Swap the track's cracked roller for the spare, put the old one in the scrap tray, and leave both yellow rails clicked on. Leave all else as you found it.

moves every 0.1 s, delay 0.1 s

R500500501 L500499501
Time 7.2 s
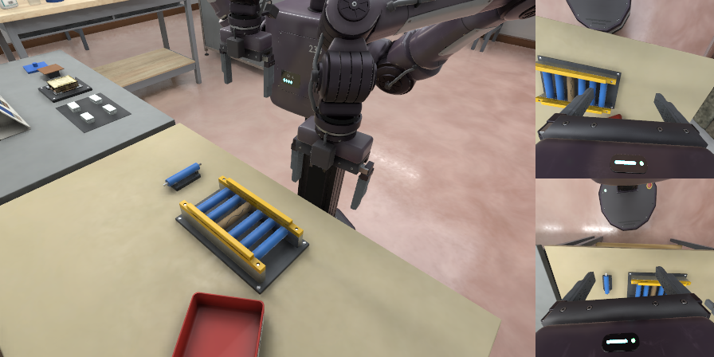C542 R489584426500600500582500442110e443513487 L529599353500600500582500443110e598519384

B501504500
B504515500
B508528500
B511540500
B513548500
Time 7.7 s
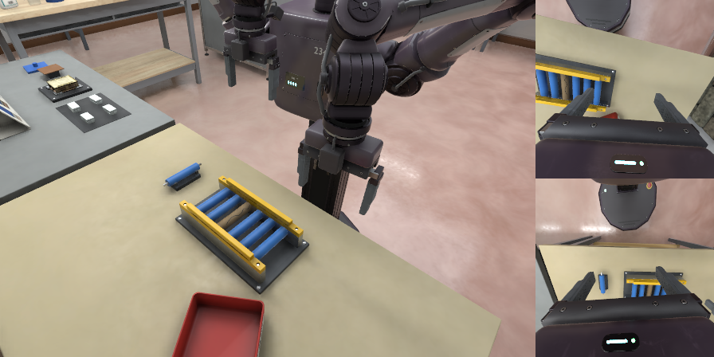C542 R494584420500600500582499442110e448513482 L533599347501600500582499443110e602519379

B513551500
R501499502 L501499502 B513549500
B512543500
B509532500
B505520500
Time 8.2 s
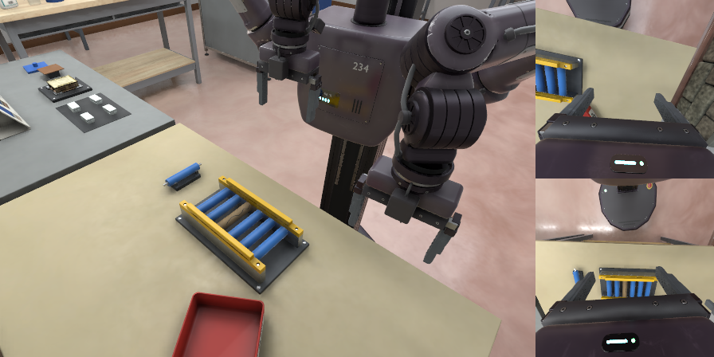C542 R513584398500600500582501442110e465513462 L552599325500600501582501443110e619519358

hold
hold
hold
hold
hold
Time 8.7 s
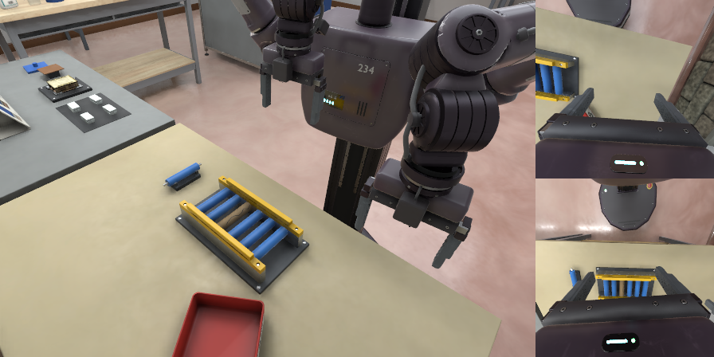C542 R514584397500600500582500442110e468513458 L553599324500600500582500443110e622519355

hold
hold
hold
hold
hold
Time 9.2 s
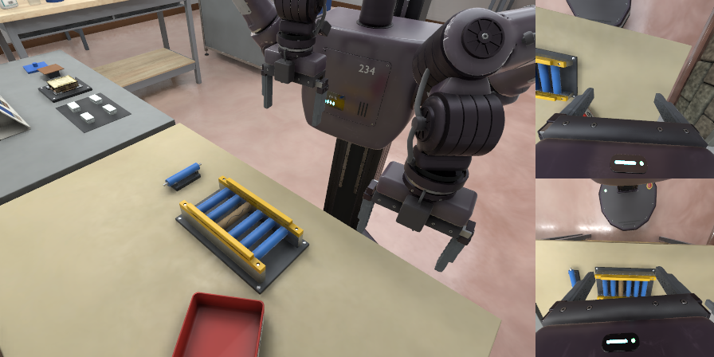C542 R514584396500600500582500442110e468513458 L554599323500600500582500443110e623519354

R497503497500505500460e503498500
R493506492500510500460e505496501
R489509488500514500460e507495500
R487511486500517500500e504498495
R486512485499518500460e499503490
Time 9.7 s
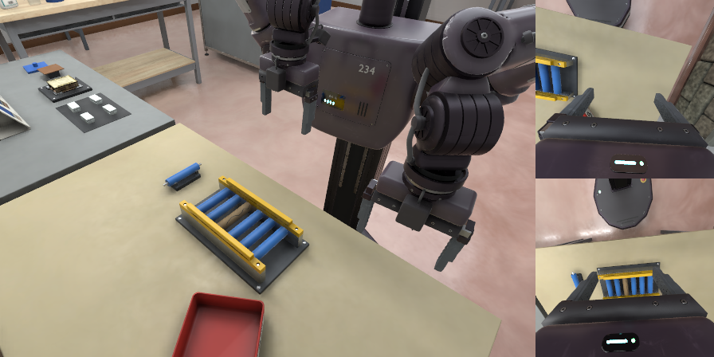C542 R512587392500600501573500432099e471511458 L554599323500600500582500443110e623519354

R485512485499519500460
R485512485500519500462
R486512485500519500500
R486512485499518501500
R486512484499518501500
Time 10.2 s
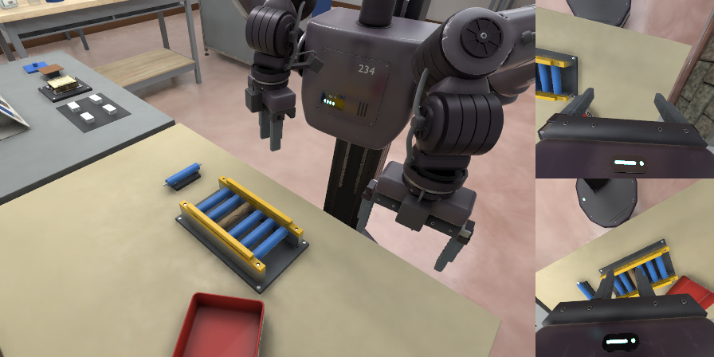C542 R503594382500600501541500409032e469514451 L554599323500600500582500443110e623519354

R486512484500519500500
R486512485500519500500
R486512485499518500500
R486512485499518500500
R485512485499519500500
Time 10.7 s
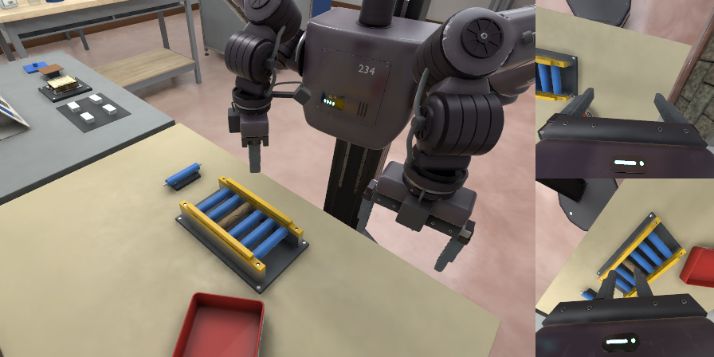C542 R495601373500600500507500400033e467518444 L554599323500600500582500443110e623519354

R486512485500519500500
R486512484500519500500
R486512484500519501500
R486512485499518501500
R486512485499518500500
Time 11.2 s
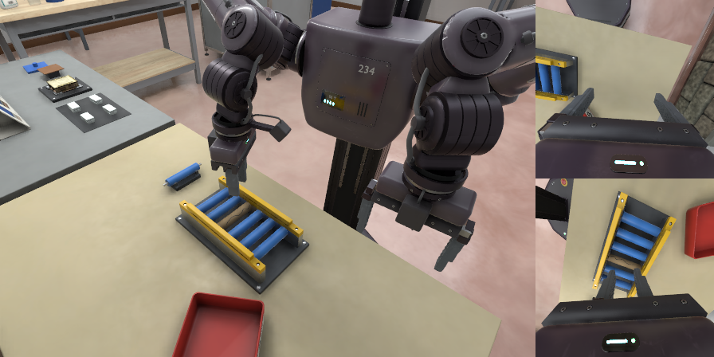C542 R487608364500600501470501404033e466523436 L554599323500600500582500443110e623519354

R486512485499518500500
R486512485500518500500
R487511486500518500500
R488511487499516500500
R491511492499511501500
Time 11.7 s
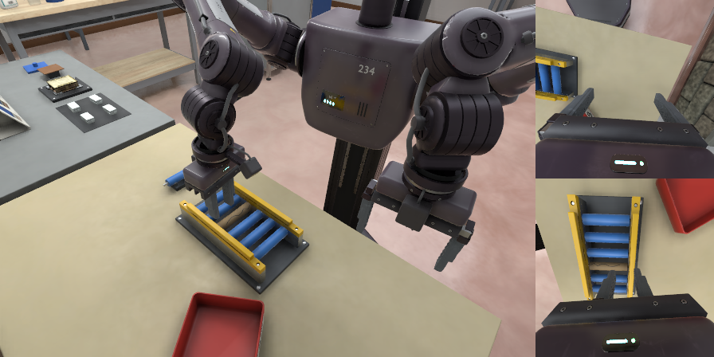C542 R479615355500600501440501420033e466530428 L554599323500600500582500443110e623519354

R495511496500506501500
R499508499
R500504501
R500501502499500500500
hold
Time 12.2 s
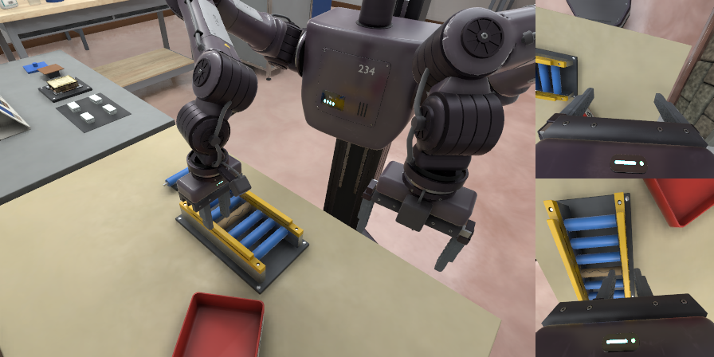C542 R477620353500600500433500425033e465533425 L554599323500600500582500443110e623519355

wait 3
R500499502
hold
R500499502
hold
hold
R500509501
R500518500
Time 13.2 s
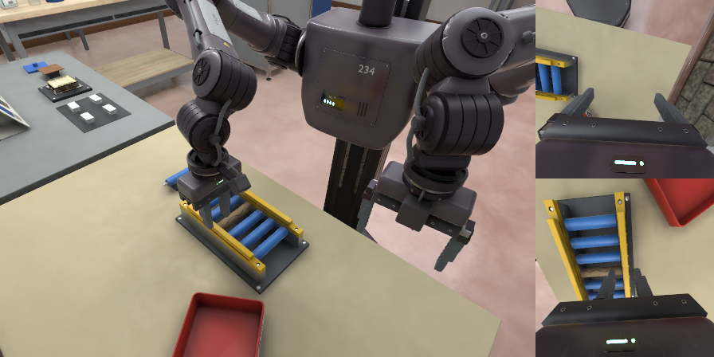C542 R477620353500600500433500426033e465533426 L554599323500600500582500443110e623519354

R500518500
R500513500e501505495
hold
hold
R500499502
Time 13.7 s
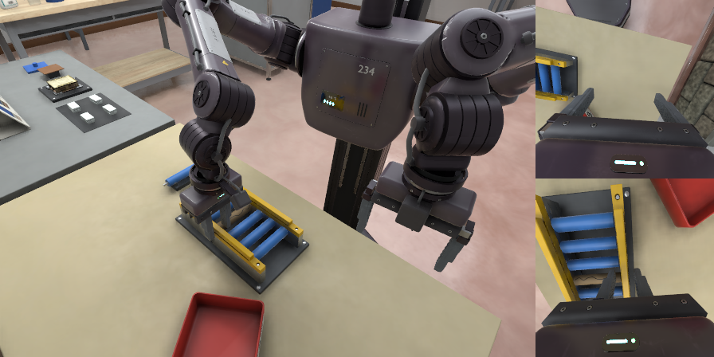C542 R477627352500600500433500426033e464536424 L554599323500600500582500443110e623519355

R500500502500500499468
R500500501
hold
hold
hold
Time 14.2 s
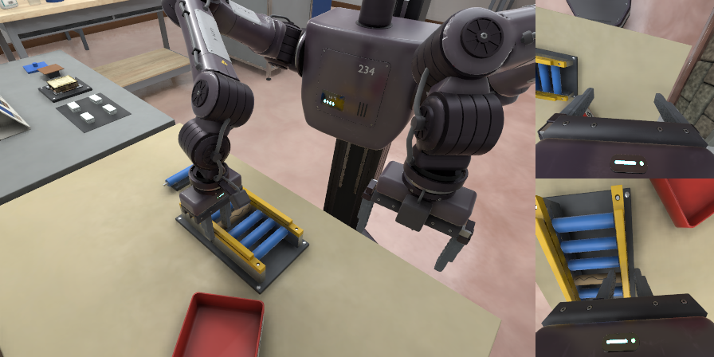C542 R477627352501600500433500426032e464536424 L554599323500600500582500443110e623519355

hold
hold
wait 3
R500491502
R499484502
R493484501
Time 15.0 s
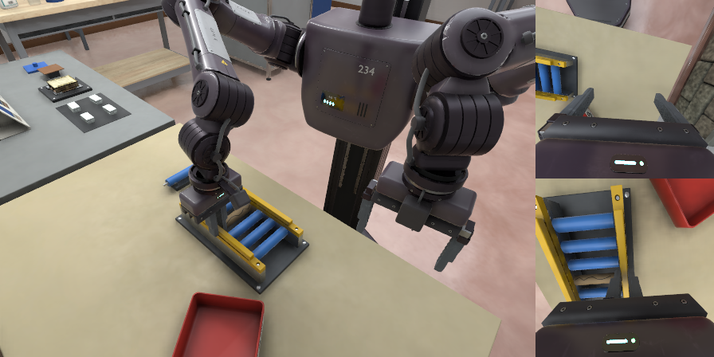C542 R477626352500600500433500426011e464536424 L554599323500600500582500443110e623519355

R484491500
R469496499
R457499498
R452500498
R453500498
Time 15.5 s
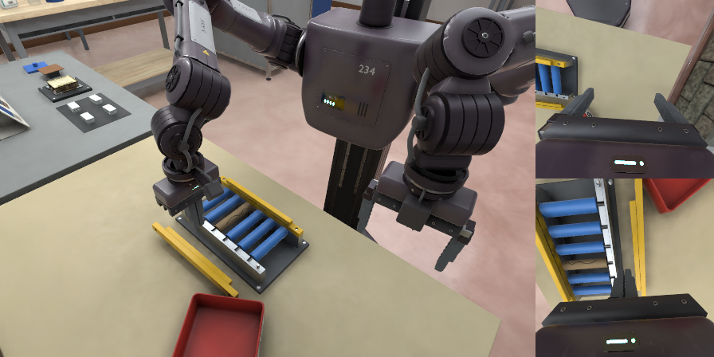C542 R465622351501600500433501426000e464535426 L554599323500600500582500443110e623519355

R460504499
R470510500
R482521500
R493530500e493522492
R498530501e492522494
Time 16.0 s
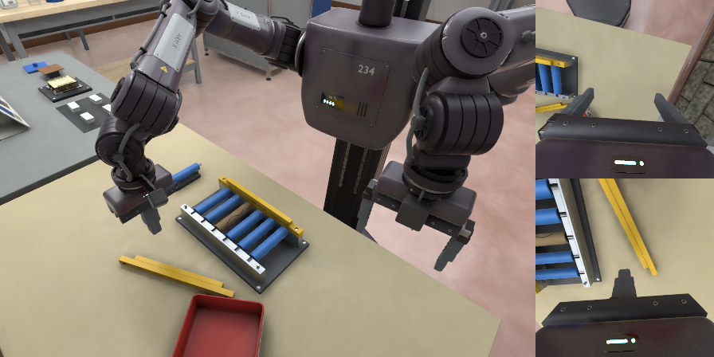C542 R446627350501600500433501425000e463540423 L554599323500600500582500443110e623519355

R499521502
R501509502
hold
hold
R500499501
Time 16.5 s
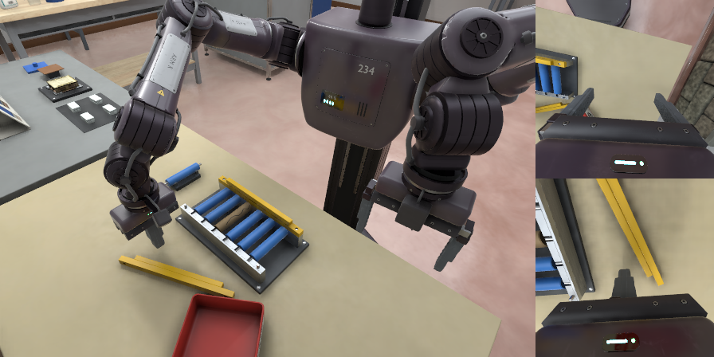C542 R445636350501600500433501426000e460546422 L554599323500600500582500443110e623519354

R500500501500500500540
R503499498500498500540
R507499494500494500540
R511498489500490500540
R514498484500487500535e514508482
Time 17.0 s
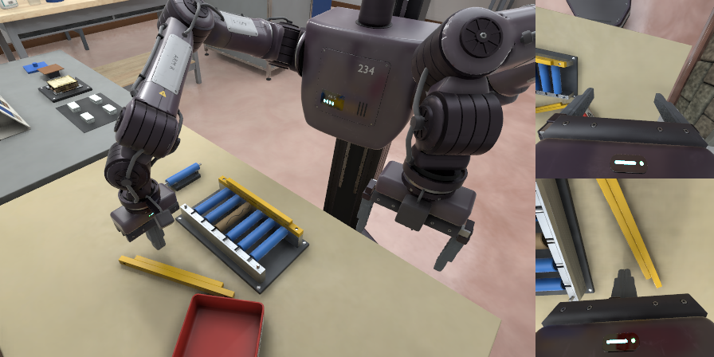C542 R446636349501600500435501424000e461546420 L554599323500600500582500443110e623519354

R516498481500485500500e517510480
R516499481500484500500e520508480
R515498483499485501500
R514498485499487501500
R510502489500491500500
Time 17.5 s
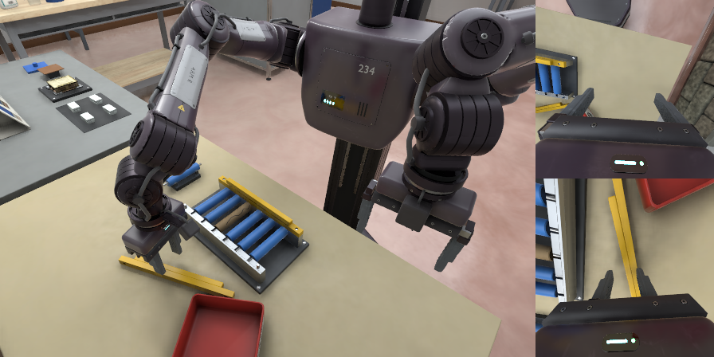C542 R453636339500600500458500409041e470548412 L554599323500600500582500443110e623519354

R506507494500495500500
R502509498500497500500
R500508502
R500506503
R500505502
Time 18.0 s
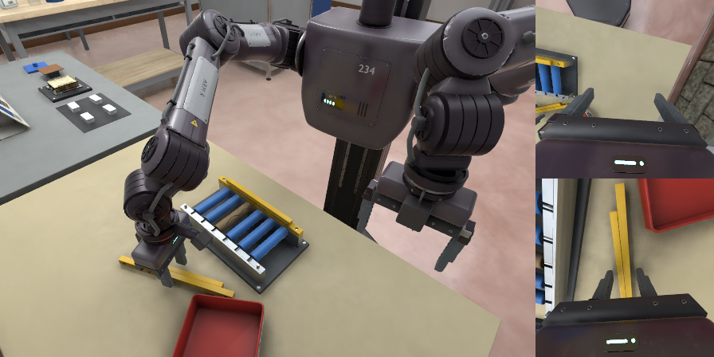C542 R457639334500600501470501405041e474551407 L554599323500600500582500443110e623519354

R500504502
hold
hold
R500499502499500500460
hold
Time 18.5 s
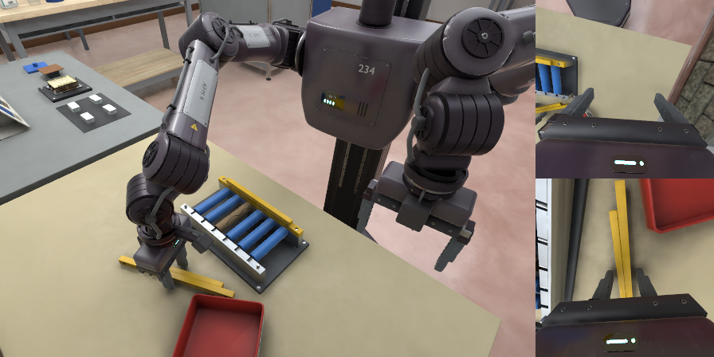C542 R457641334500600500470500405041e474552407 L554599323500600500582500443110e623519354

hold
hold
hold
hold
hold
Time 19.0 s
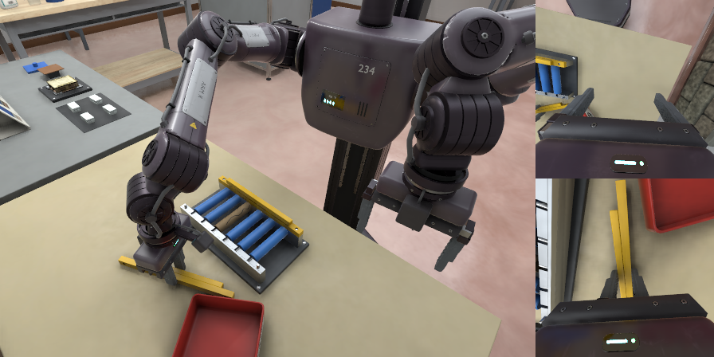C542 R457641334500600500470500405023e473551408 L554599323500600500582500443110e623519354

hold
R499493504500502500500
R496487507500504500500
R491489514500508500500
R487496522500512500500
R483499527500516500500
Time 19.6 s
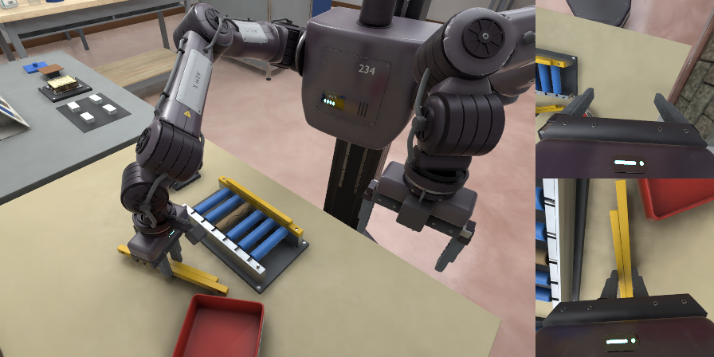C542 R455637338500600500461500408023e471549410 L554599323500600500582500443110e623519354

R481499529500517499500
R482500528500517499500
R484500525500515500500
R490504517501510500500
R495507509501505500500
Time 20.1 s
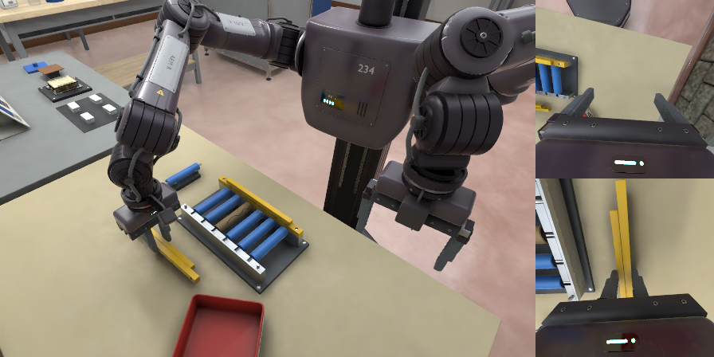C542 R445638352500600500435500424023e458547423 L554599324500600500582500443110e623519354

R498508504500502501500
R500506502499501501514
R501502501500500500513
hold
R501500502500500500500
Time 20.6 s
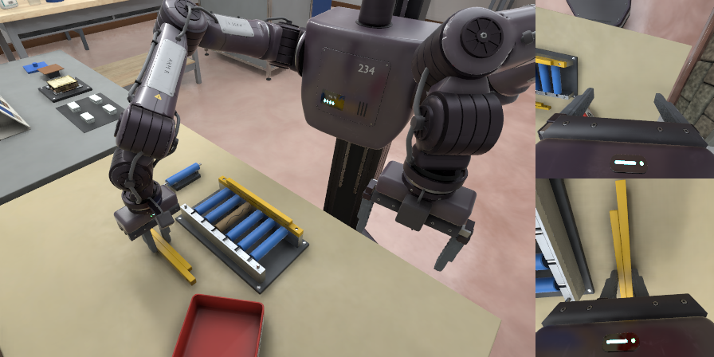C542 R444641353500600500433500426031e457549424 L554599323500600500582500443110e623519354

hold
R500499501
hold
hold
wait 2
R501487502
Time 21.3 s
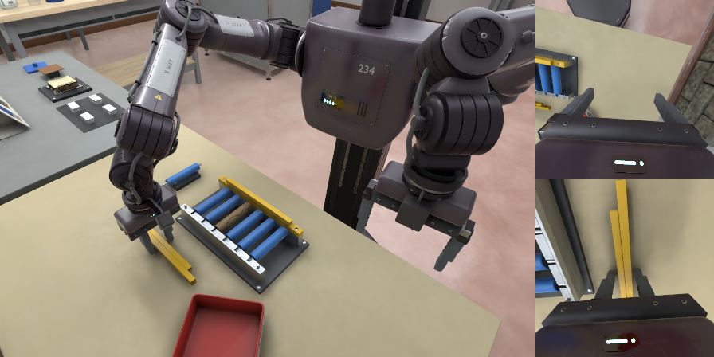C542 R444641353500600500433500426036e457549424 L554599323500600500582500443110e623519354

R500476501
R496479496
R492491492
R493504493
R497511497
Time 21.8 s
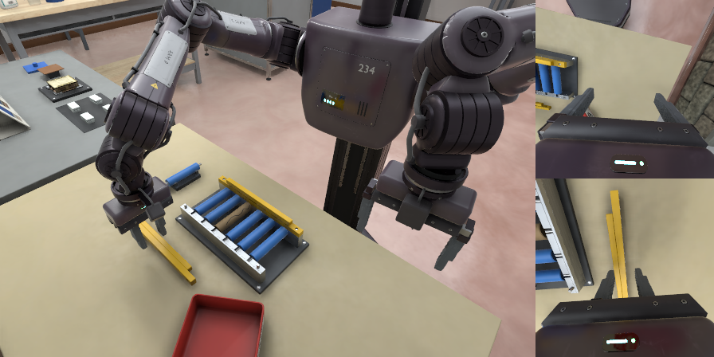C542 R442634350500600500433500426036e459546423 L554599324500600500582500443110e623519354

R499508500
R500502502
hold
R501499502500500500464
hold
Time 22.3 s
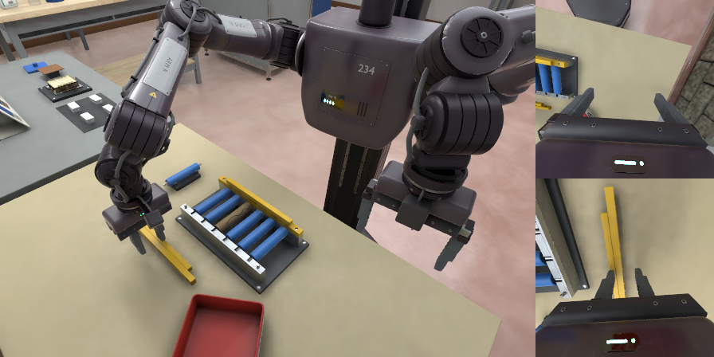C542 R441637350500600500433500426036e459548421 L554599324500600500582500443110e623519354

R500500501
hold
hold
hold
hold
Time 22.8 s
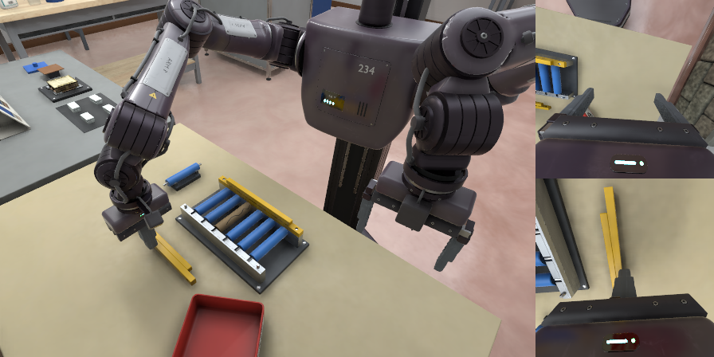C542 R441637350500600500433500426000e459548421 L554599323500600500582500443110e623519354

hold
R501501501
R501503501
R501504502
R500503502
R498502500
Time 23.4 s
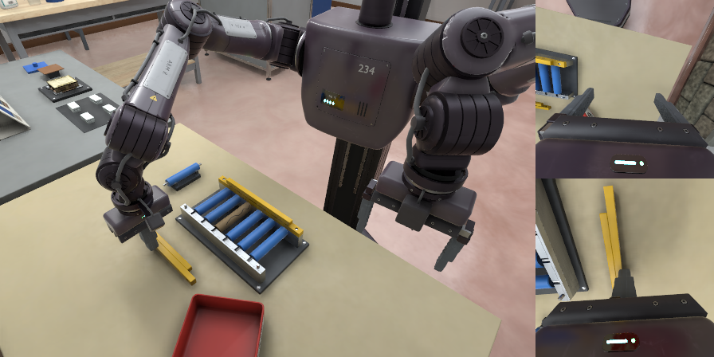C542 R441638350500600500433500426000e459549421 L554599323500600500582500443110e623519354

R497500498499500500500
R497500497
R496501497
R497502497
R497503497
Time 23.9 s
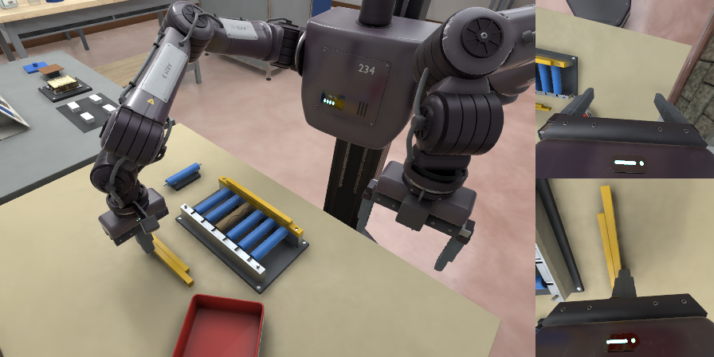C542 R440639348500600500433500426000e460550419 L554599323500600500582500443110e623519354

R496504497
R495504496
R494501495
R495497496
R498486499
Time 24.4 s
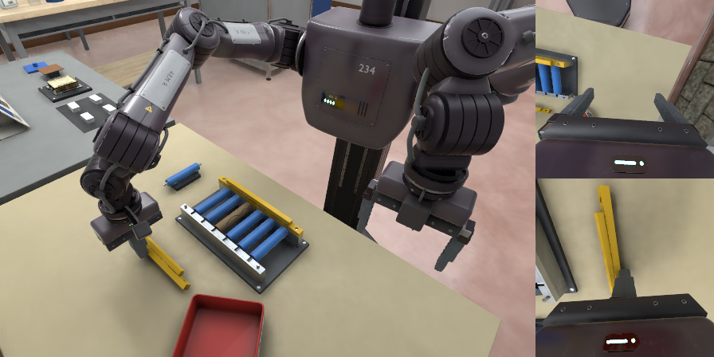C542 R437639345500600500433500426000e463552415 L554599323500600500582500443110e623519354

R500477502
R501483503
R501494502
hold
hold
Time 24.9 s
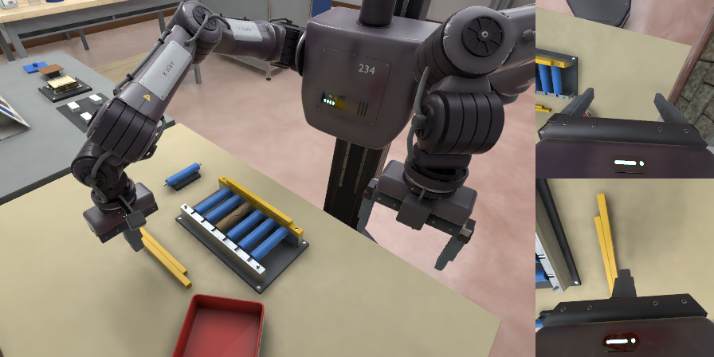C542 R437632344500600499433500426000e465549415 L554599324500600500582500443110e623519354

hold
hold
R501499503
hold
hold
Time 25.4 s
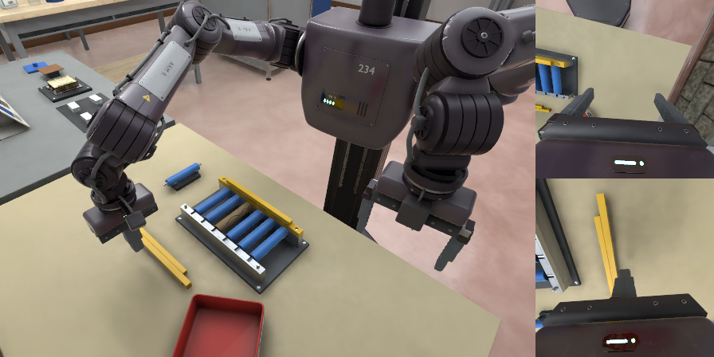C542 R437632345500600500433500426000e465549415 L554599323500600500582500443110e623519354

hold
R505510508500499500500
R508520512500498500500
R505517509
R502509504
hold
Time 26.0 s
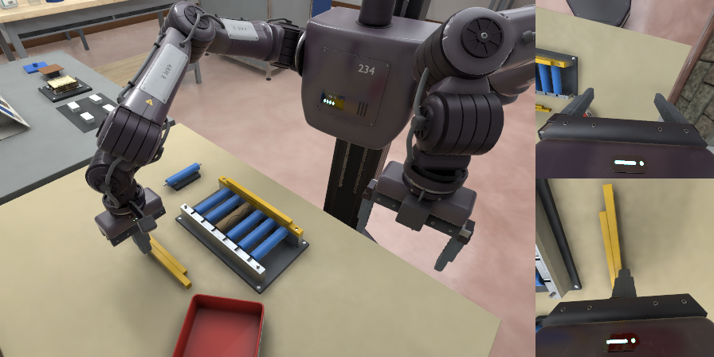C542 R439638347500600500434500424000e461550418 L554599323500600500582500443110e623519354

hold
R501503501
R500503501
R500503500
R499503499
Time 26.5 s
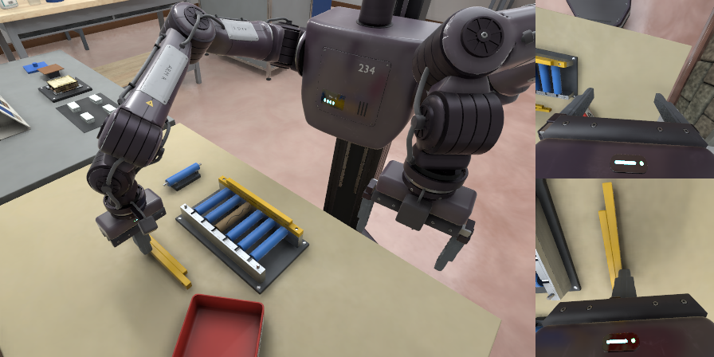C542 R439639347500600500434500425000e461550418 L554599324500600500582500443110e623519354

R498503498
R497502497
R498503498
R497503498
R497503498
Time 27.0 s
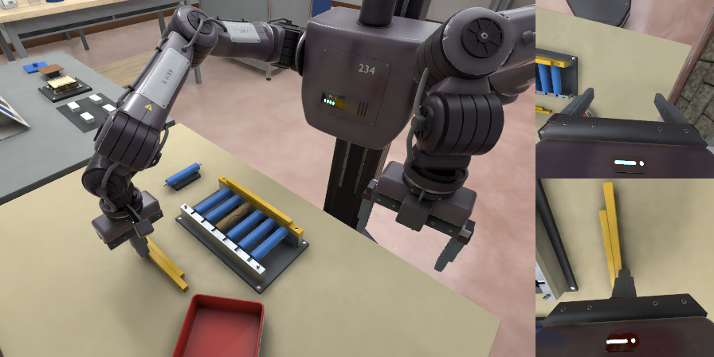C542 R438639346500600500434500425000e463551416 L554599323500600500582500443110e623519354

R497504498
R497504498
R496504497
R496505497
R496505498
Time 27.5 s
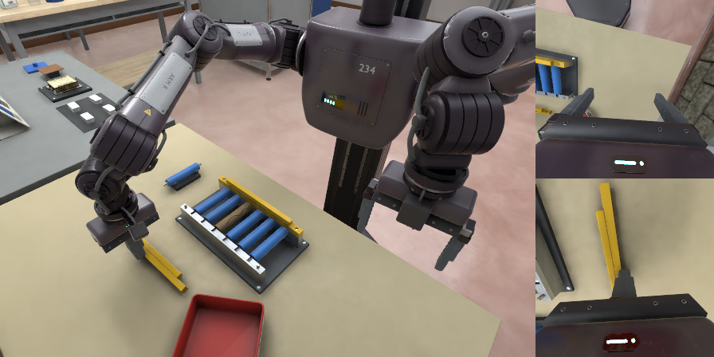C542 R436638344500600500434500425000e465553413 L554599324500600500582500443110e623519354

R497504498
R497499498500500500500
R499491499
R500485501
R501480502
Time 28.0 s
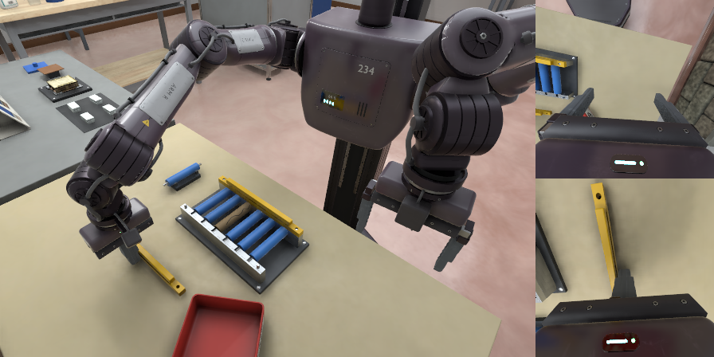C542 R434639342500600500434500424000e468555410 L554599323500600500582500443110e623519354

R501480502
R500487502
hold
hold
hold
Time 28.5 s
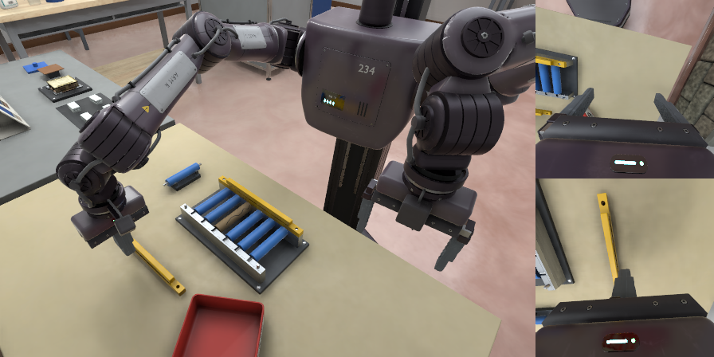C542 R434631341500600500434500424000e470552410 L554599323500600500582500443110e623519354

R501500503
hold
R501493503500500500532
R501482503
R505476504
R512478508
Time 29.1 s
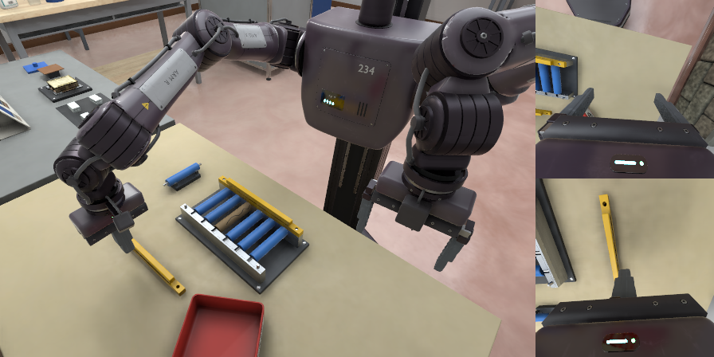C542 R434628342500600500435500424000e471550410 L554599323500600500582500443110e623519354

R522485515
R533493520
R541497523
R544498524e485487526
R546499525500501499500e489488523
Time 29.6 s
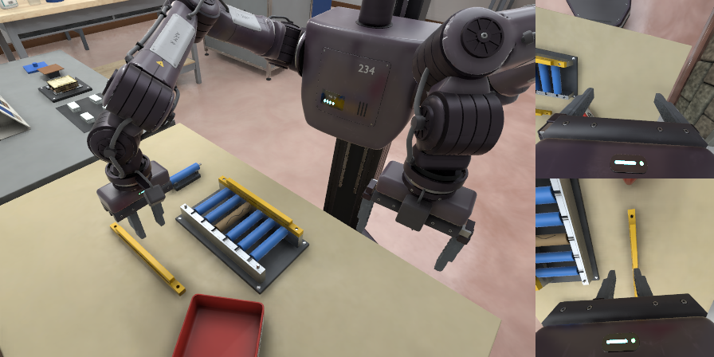C542 R448621349500600500435500424032e463539423 L554599323500600500582500443110e623519354

R547500525
R546499524
R545499524e500490511
R546500524e503488509
R546500525500501500500
